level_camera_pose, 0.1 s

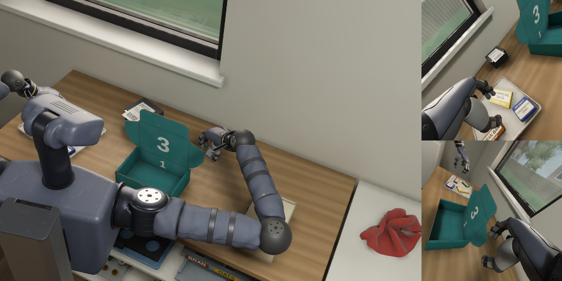R 89 1153 1122, -11 98 18, -51 -21 83, 45, tips 15 17 124, 24 77 125, 6 77 125, -10 40 66, -21 39 59. L -479 1221 1332, 3 100 1, -78 3 -63, 45, tips 15 -17 124, 24 -77 126, 6 -77 125, -10 -40 66, -21 -40 59. Base. Camera 2160, 6 70 71, 100 -8 0
R522788530489598518449479583045t500500500i500500500m500500500r500500500l500500500 L380805583503600501422503437045t500500500i500500500m500500500r500500500l500500500 B500500500

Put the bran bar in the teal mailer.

Rl501500500 L372812592500600500429500429045i500501500
